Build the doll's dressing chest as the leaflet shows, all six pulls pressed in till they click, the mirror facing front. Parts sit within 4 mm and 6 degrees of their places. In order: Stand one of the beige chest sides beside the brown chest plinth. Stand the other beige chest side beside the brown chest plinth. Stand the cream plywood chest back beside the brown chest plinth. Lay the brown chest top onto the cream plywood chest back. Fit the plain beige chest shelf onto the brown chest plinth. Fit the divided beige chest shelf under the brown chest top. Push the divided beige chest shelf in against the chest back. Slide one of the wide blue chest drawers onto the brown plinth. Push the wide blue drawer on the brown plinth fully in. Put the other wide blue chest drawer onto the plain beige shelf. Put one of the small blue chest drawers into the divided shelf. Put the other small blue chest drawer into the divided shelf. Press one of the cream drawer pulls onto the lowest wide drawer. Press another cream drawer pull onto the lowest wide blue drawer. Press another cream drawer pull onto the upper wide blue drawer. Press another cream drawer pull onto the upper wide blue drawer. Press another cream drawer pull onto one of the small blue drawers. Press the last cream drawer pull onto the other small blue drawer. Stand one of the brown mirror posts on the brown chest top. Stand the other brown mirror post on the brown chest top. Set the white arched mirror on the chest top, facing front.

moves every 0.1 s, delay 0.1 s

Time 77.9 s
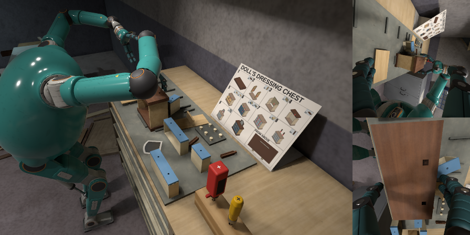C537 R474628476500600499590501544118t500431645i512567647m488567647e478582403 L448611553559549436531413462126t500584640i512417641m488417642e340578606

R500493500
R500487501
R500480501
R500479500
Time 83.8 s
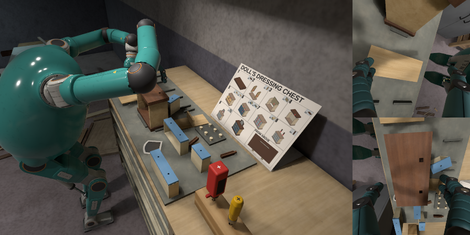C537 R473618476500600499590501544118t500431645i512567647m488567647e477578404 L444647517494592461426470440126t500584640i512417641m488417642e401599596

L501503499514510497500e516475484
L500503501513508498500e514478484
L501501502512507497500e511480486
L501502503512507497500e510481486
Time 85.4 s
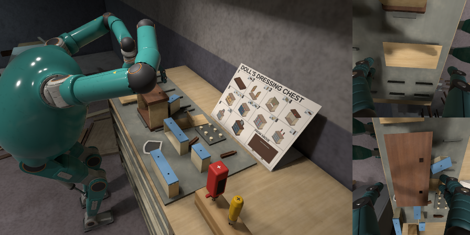C537 R473618476500600499590501544118t500431645i512567647m488567647e477578404 L445649521499600507411502455126t500585640i512417641m488417641e411579582

L499515500500501501500t500510492i500489492m500489492
L499519500t500513489i500485490m500485490
L500522500
L499524500m500492494
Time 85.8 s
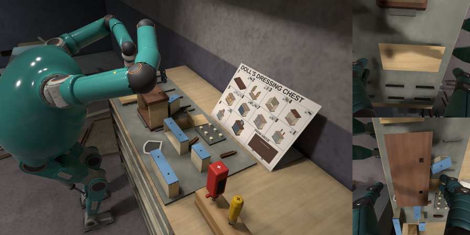C537 R473618476500600499590501544118t500431645i512567647m488567647e477578404 L445655521498600507410501456126t500597630i512402632m488402632e412583582

L500520500
L500514500
L500507500
hold
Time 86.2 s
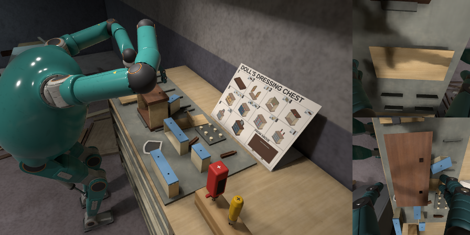C537 R473618476500600499590501544118t500431645i512567647m488567647e477578404 L445663521498600507410501456126t500601626i512398629m488399629e413587582

hold
hold
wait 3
L500506500
L500513500e502502498
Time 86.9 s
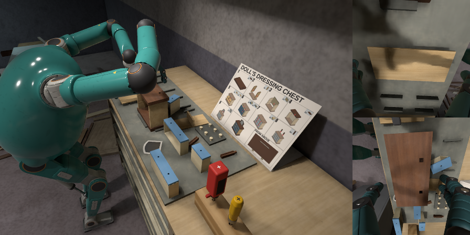C537 R473618476500600499590501544118t500431645i512567647m488567647e477578404 L445664521498600507410501456126t500601626i512398629m488399630e413588582

L500516500e503504497
L500513500e502506499
L500509500e501508501
Le501502499
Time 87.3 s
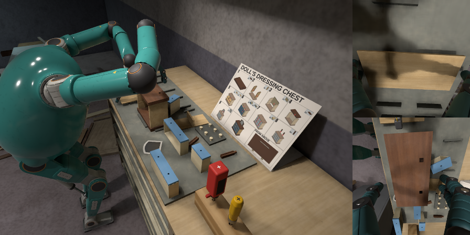C537 R473618476500600499590501544118t500431645i512567647m488567647e477578404 L445670521498600507410501456126t500601626i512398629m488399630e414590582

hold
Lt500496504i500505503m500505503
Lt500495505i500506504m500506504
Li500506504m500506504
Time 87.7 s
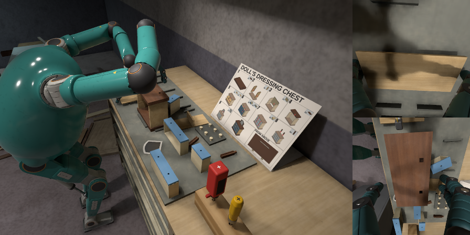C537 R473618476500600499590501544118t500431645i512567647m488567647e477578404 L445670521498600507410501456126t500599629i512402631m488403632e414590581

Lt500494505i500506503m500506503
Lt500497503i500505503m500500499
Lt500497502i500501500m500501500
Lt500492505i500502502m500503502
Lt500487508i500506505m500507505
Lt500486508i500508505m500508505
Lt500487508i500510506m500510506
hold
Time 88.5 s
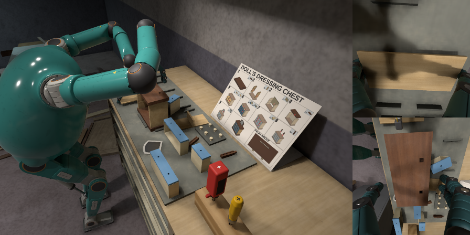C537 R473618476500600499590501544118t500431645i512567647m488567647e477578404 L445669521498600507410501456126t500595632i512405633m488406634e414590581

Lm500510506
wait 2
L500501500
hold
R501499498 L500498500
R502498496501501500500 L500493500
R503498493502501499500 L500484500
R504497491502501499500 L500475500i500510505m500511506
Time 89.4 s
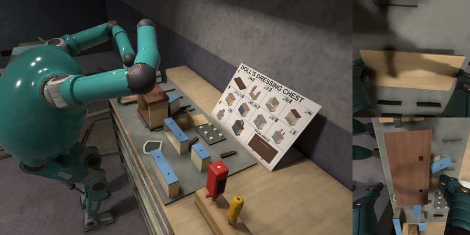C537 R474617474500600501590500544118t500431645i512567647m488567647e476578402 L445666521498600507410501456126t500589636i512408635m488410636e414588582

R506495488502501499500 L501468499t500488507i500511505m500510505
R508494486503502498500 L501461498t500490505i500509504m500508504
R509493482504503498500 L500452497t500506498i500498500m500498500
R498501504499499501500 L500511500t500505499i500497500m500498500
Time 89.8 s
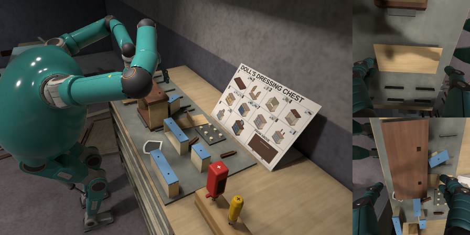C537 R477615468503600505591495541118t500431645i512567647m488567647e473578394 L445649521498600507410501456126t500579642i512419641m488419641e411579582

Lt500503500i500498501m500499501
Lt500496502i500502502m500503502
R500499500 Lt500494503i500505503m500504502
Lt500495503i500506504m500505503
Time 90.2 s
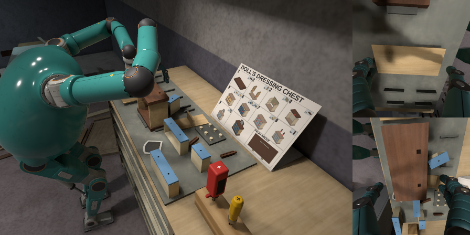C537 R476616472501600502590498543118t500431645i512567647m488567647e475578398 L445657521498600507410501456126t500580642i512417642m488419642e413584582

Lt500498501i500505503
Lt500499501i500505503
Lt500498501i500506503m500504502
Li500506502m500504502
